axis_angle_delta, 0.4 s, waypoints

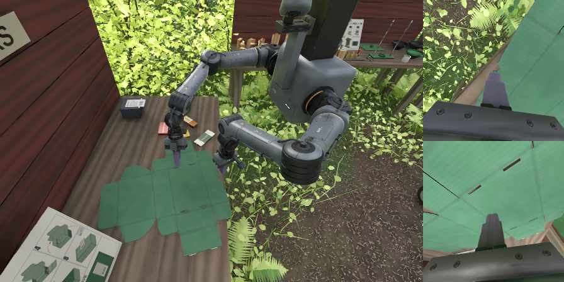R 613 93 78, 8 46 -88, -94 34 9, 0. L 416 179 72, 3 -6 -100, 95 30 1, 0. Base. Camera 626 721 855, -19 -67 -72, -97 25 2

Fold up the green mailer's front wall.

right position: 0.9 0.9 0.6; rotation: 0.10 -0.20 0.97 16.2; gripper: 0.0
left position: -1.7 -3.0 0.4; rotation: 0.19 0.08 -0.98 17.1; gripper: 0.1
base: 0.0 0.0 0.0
